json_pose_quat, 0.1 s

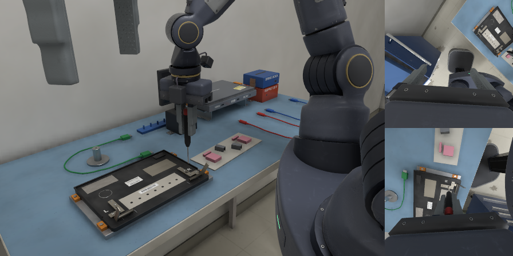R 387 -131 146, 0 0 -100, -95 31 0, 15. L 366 255 391, 0 0 -100, 0 -100 0, 110. Base. Camera 230 501 435, 20 -89 -40, -98 -21 -2
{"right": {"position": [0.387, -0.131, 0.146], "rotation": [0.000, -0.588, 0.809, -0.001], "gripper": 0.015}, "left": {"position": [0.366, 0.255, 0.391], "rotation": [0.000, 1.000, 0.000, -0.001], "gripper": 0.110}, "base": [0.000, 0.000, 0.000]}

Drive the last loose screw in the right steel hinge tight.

{"right": {"position": [0.389, -0.132, 0.145], "rotation": [0.000, -0.775, 0.632, -0.001], "gripper": 0.000}, "left": {"rotation": [0.000, 1.000, 0.000, 0.000]}}
